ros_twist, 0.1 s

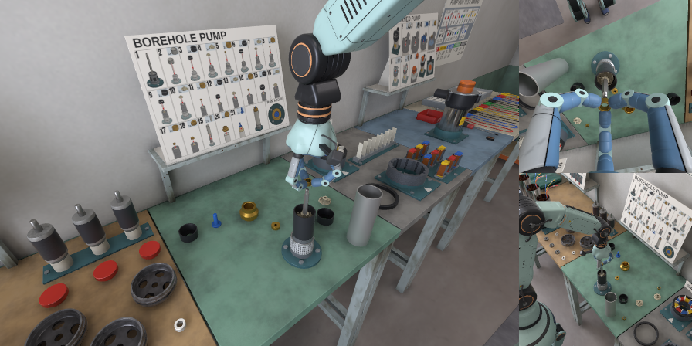R 384 -18 1016, 0 0 -100, 76 65 0, 13, tips 0 -16 132, 11 7 132, -13 7 132. Base. Camera 75 308 1336, 70 -46 -55, -57 -82 -3

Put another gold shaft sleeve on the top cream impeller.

twist: {linear: {x: 0.003, y: 0.005, z: -0.058}, angular: {x: 0.00, y: 0.00, z: 0.00}}
gripper: {position: 0.000}
thumb: {thumb_x: 0.000, thumb_y: 0.000, thumb_z: 0.000}
index: {index_x: 0.000, index_y: 0.000, index_z: 0.000}
middle: {middle_x: 0.000, middle_y: 0.000, middle_z: 0.000}
cmd_vel: {linear: {x: 0.000, y: 0.000}, angular: {z: 0.00}}
